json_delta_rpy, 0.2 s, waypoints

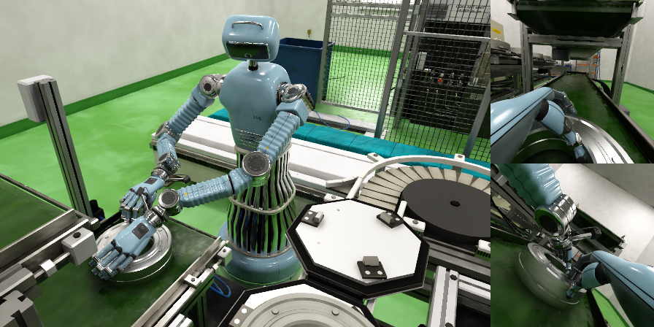R 630 -127 51, 44 9 -89, 88 18 45, 34, tips 15 79 125, 25 129 126, 7 131 126, -11 127 122, -28 127 106. L 810 -93 50, 27 -64 -72, -96 -27 -12, 75, tips 14 -36 127, 25 -125 127, 6 -130 127, -11 -137 122, -25 -149 102. Camera 1228 634 782, -75 -45 -49, -51 86 0

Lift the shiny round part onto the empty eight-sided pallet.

{"right": {"position": {"x": 1.3, "y": -1.1, "z": -1.5}, "rotation": {"roll": 0.0, "pitch": 2.7, "yaw": -0.1}, "grip": 0.43, "thumb": {"thumb_x": 1.1, "thumb_y": -18.8, "thumb_z": 3.2}, "index": {"index_x": 0.1, "index_y": 2.9, "index_z": 2.0}, "middle": {"middle_x": 0.1, "middle_y": 4.4, "middle_z": 1.0}, "ring": {"ring_x": 0.0, "ring_y": 7.6, "ring_z": 0.0}, "little": {"little_x": 0.0, "little_y": 7.6, "little_z": 1.0}}, "left": {"position": {"x": -2.0, "y": -5.7, "z": -1.0}, "rotation": {"roll": -1.9, "pitch": 0.6, "yaw": 0.5}, "grip": 0.72, "thumb": {"thumb_x": 2.0, "thumb_y": -0.5, "thumb_z": 0.5}, "index": {"index_x": 0.0, "index_y": -8.0, "index_z": 0.5}, "middle": {"middle_x": 0.0, "middle_y": -6.5, "middle_z": 0.5}, "ring": {"ring_x": 0.0, "ring_y": -4.0, "ring_z": 0.0}, "little": {"little_x": -3.1, "little_y": 1.8, "little_z": 3.0}}}
